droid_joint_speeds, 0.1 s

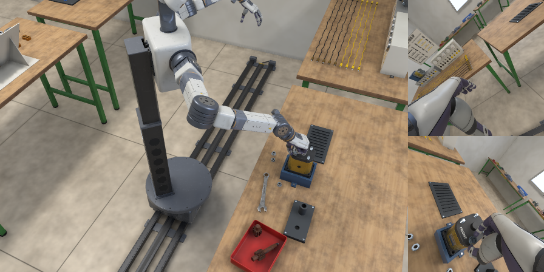R joints 35 106 -58 100 93 -30 10, 431 -598 182, -1 0 -100, 99 -16 -1, 11, tips 15 28 124, 15 66 125, 6 42 70, -10 41 64, -21 39 58. L joints 60 53 -41 65 87 -75 -40, 646 425 217, 0 0 -100, -76 65 0, 96, tips 15 10 123, 21 -103 125, 4 -104 126, -13 -104 122, -29 -103 103. Torso joints 816. Base. Camera -216 -1457 1372, 19 66 -73, 95 -30 -3

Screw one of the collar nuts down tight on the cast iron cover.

[0.53, -0.21, -0.32, -0.48, 1.36, -0.53, -2.32, 0.89, 0.000, 0.000, 0.000, 0.000, 0.000, 0.000, 0.003, -0.002, 0.014, 0.000, 0.000, 0.000, -0.003, -0.001, 0.009, 0.00, 0.00, 0.00, -0.01, 0.00, 0.00, -0.01, 0.00, 0.000, 0.000, 0.000, 0.000, 0.000, 0.000, 0.000, 0.000, 0.000, 0.000, 0.000, 0.000, 0.000, 0.000, 0.000, 0.000, 0.000, 0.000, 0.00]
